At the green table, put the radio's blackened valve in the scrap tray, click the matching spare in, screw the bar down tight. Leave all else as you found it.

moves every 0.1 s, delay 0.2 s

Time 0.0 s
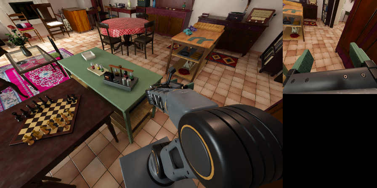C547 R562591355586508550549461422094e534538261

hold
B500500498
B501500491
B503500482
B504500473
B505500465
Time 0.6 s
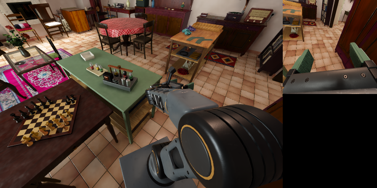C547 R562591355586508550549461422094e534538261

R501500500 B506500457
B508500451
B509500445
R500500500 B509499439
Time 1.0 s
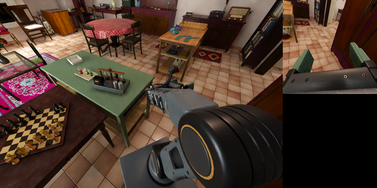C547 R562591355586508550549461422094e534538261

B509499432
B510499428
R501500500 B512499425
B512499423
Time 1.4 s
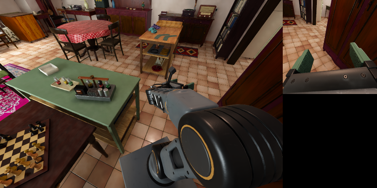C547 R562591355586508550549461422094e534538261

B512499421
B512499420
B512499419
B512499420
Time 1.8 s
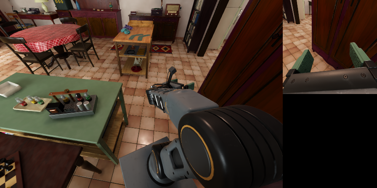C547 R563591354586508550549461422094e534538261

B512499422
B511499426
B510499430
B510499434
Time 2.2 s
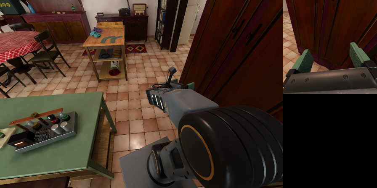C547 R563591354586508550549461422094e534538260

B509499440
R499500500 B508499446
B507499452
B506499459
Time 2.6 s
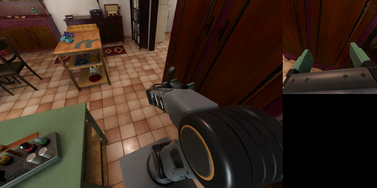C547 R563591354586508550549461422094e534538261

B505499467
B504499475
B503500483
R499500500 B501500492
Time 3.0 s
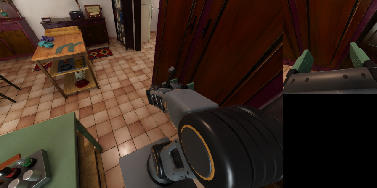C547 R562591354586508550549461422094e534538260

hold
hold
hold
hold
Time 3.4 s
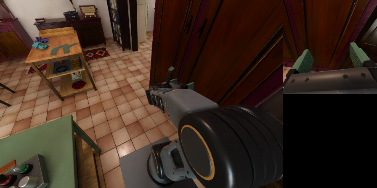C547 R562591354586508550549461422094e534538261

B503500501
B507500502
B511500504
B516500507
B520500509
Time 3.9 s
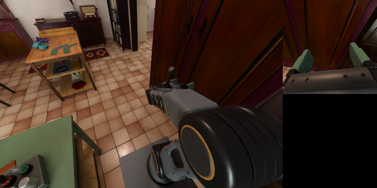C547 R562591354586508550549461422094e533538261

B525500511
B529500512
B533501514
B537501515
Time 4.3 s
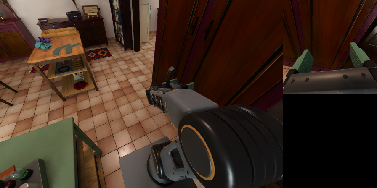C547 R562591354586508550549461422094e533538263

B541501515
B544501515
B548501517
B551501517
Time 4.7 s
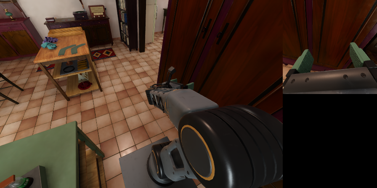C547 R562591354586508550549461422094e533538263

B554501518
B557501519
B560501521
B562502522
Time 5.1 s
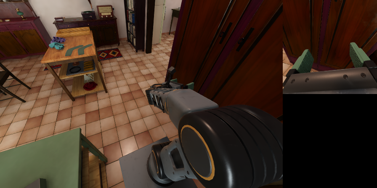C547 R562591354586508550549461422094e532538264

B565502523
B567502521
B568501521
B569502523
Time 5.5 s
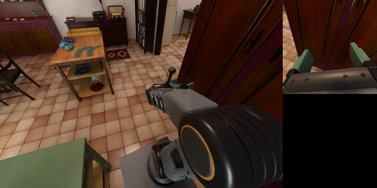C547 R562591354586508550549461422094e532538264

B571502525
B572502524
B573502523
B574502525
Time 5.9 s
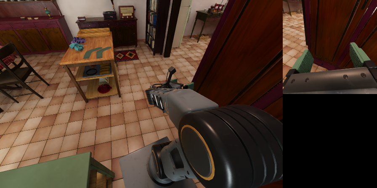C547 R562591354586508550549461422094e534538261

B574502524
B573502524
B572502525
B572502524
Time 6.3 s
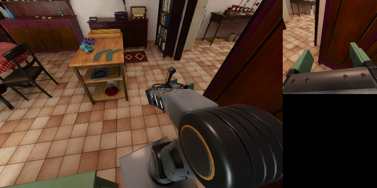C547 R562591354586508550549461422094e532538264

B572502524
B570502523
B569502523
B566501521
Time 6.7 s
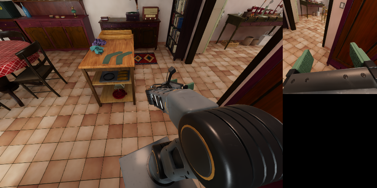C547 R562591354586508550549461422094e532538264

B565501521
B562501522
B559502522
B557501520
